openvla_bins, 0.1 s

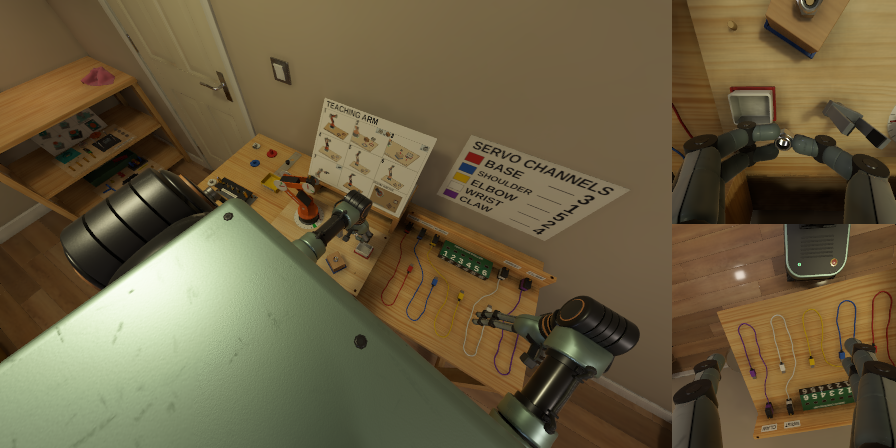R 431 288 593, 0 52 86, -75 -57 34, 126, tips 0 -75 146, 12 74 147, -12 74 147. L 79 43 915, 7 43 90, -82 -49 30, 11, tips 0 16 129, 12 -12 130, -12 -12 131. Base. Camera 879, 0 -51 -86

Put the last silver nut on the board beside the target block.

128 128 128 128 128 128 255 128 128 128 128 128 128 128 128 128 127 143 124 129 136 141 0 128 128 128 128 128 128 128 128 128 128 128 128
